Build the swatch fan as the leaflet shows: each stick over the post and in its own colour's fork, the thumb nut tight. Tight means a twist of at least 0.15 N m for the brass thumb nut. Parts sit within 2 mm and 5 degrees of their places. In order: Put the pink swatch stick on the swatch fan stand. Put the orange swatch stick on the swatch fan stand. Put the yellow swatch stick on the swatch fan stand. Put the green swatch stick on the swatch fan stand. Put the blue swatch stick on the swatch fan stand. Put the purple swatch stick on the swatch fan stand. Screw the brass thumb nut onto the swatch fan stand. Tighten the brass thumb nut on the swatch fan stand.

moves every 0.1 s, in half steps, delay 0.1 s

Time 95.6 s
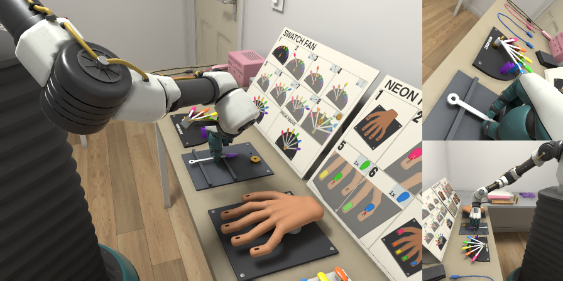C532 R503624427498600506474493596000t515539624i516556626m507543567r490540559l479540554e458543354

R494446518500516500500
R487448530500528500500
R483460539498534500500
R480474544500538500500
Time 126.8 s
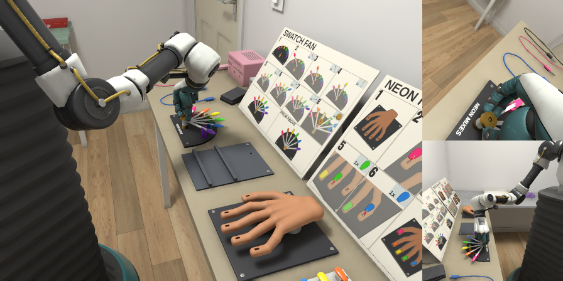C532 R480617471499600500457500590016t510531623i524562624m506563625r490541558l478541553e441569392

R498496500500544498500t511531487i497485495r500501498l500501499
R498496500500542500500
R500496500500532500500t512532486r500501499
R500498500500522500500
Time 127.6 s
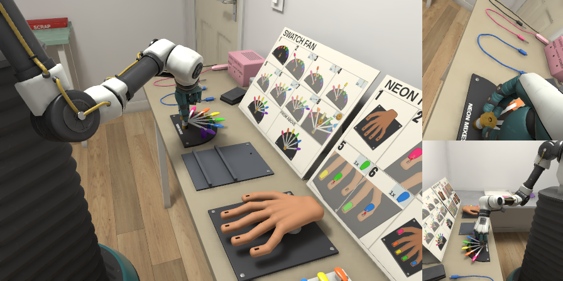C532 R479616471500600500496500600016t511531624i524562625m507563625r490543556l478542551e432572387

R500498500500514500500
R498498500500516498500
R498498500500516498500
R498498500500516500500t513532486
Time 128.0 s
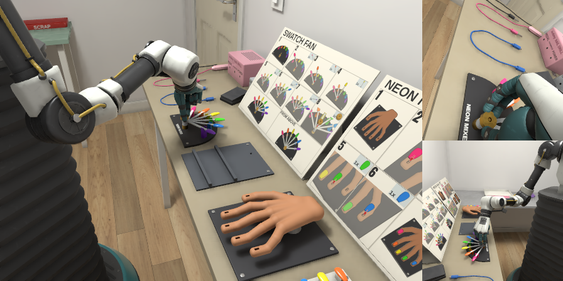C532 R479616471500600500505500600016t513531624i524562625m507563625r490543556l478542551e430573386

R500496500500516500500
R500496500500516500500
R498498500500516500500
R498498500500514500500
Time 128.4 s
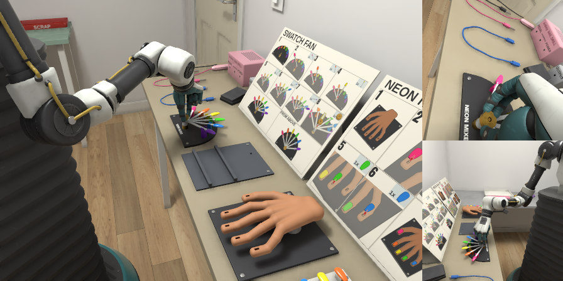C532 R480616471500600500515500599016t515531624i524562625m507563625r490543556l478542551e427574386

R498498500500516498500
R498496500498516499500
R498496500498516500500
R500498500500516500500
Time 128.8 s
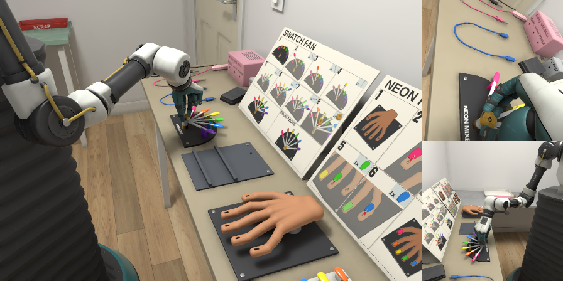C532 R479616471500600500525500597016t515531624i524562625m507563625r490543556l478542551e424574387

R500498500500516500500
R498496500500516500500
R498498500500496500500
hold
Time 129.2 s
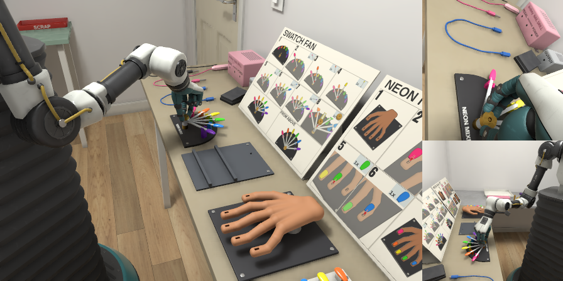C532 R479616471500600500533500594017t515531624i524562625m507563625r490543556l478542551e421575388

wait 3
R498496500t506520493i498491497m499489496
Rt501504499i500498499m500498499
R498494500t500498500i500502500m500502500
Rt500496500i500504500m500504500
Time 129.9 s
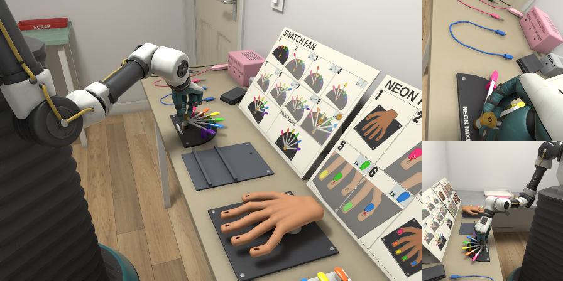C532 R479616471500600500528500596018t515530624i524562625m506563625r490543556l478542551e423575387

R498488500t501492500i500508500m500507500r500499501l500499501
R498482500t500485500i500515500m500513500r500499502l500500503
R500472500t500489500i499511500m500510500r500498506l501498505
R503460497t499494500i499506501r500499504l500499503
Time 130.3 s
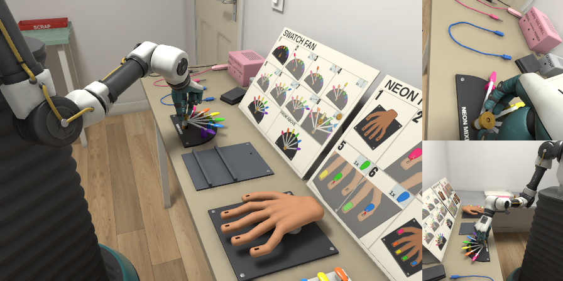C532 R479615471500600500529500596034t516522624i525571625m506571625r490542557l478541552e423575387

R510446489m500501500r500497505l501498505
R518436479t500501500r500498503
R531434466r500499503
R544438452r500500502l500500502
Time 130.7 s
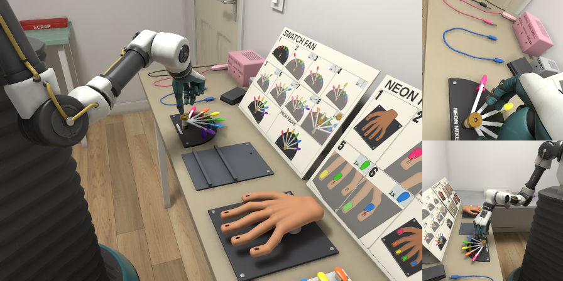C532 R481606469500600500529500596046t515516624i524577626m506577625r490539563l479539558e428573384

R557450439
R565464429r500500502
R570476423r500501501
R570482423r500501501
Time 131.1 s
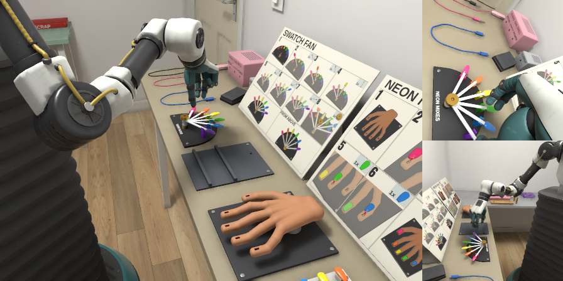C532 R492596457500600500529500596045t515517624i524577626m506577625r490539565l478539560e447560365

R567490428
R561494436
R548496451
R535496467
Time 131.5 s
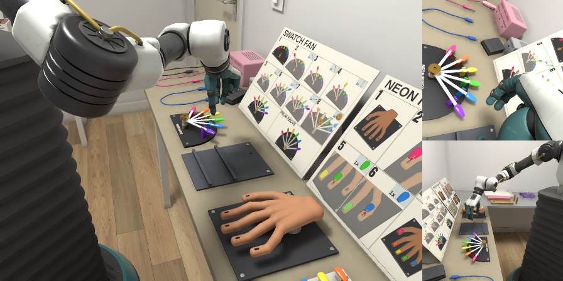C532 R505594442500600500529500596045t515517624i524577626m506577625r490540566l478539560e464531348

R519496483
hold
hold
hold
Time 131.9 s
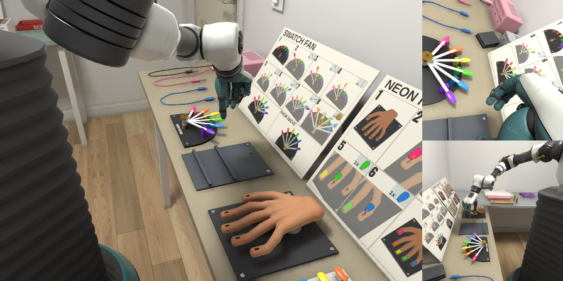C532 R510594438500600500529500596045t515517624i524577626m506577625r490540566l478539560e469517347

hold
hold
hold
hold
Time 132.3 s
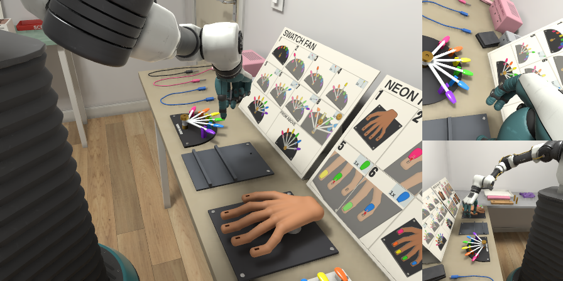C532 R510594438500600500529500596045t515517624i524577626m506577625r490540566l478539560e469518347

hold
hold
hold
hold
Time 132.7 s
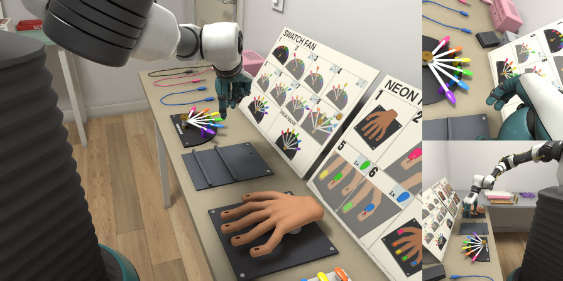C532 R510594438500600500529500596045t515517624i524577626m506577625r490540566l478539560e469518347

done
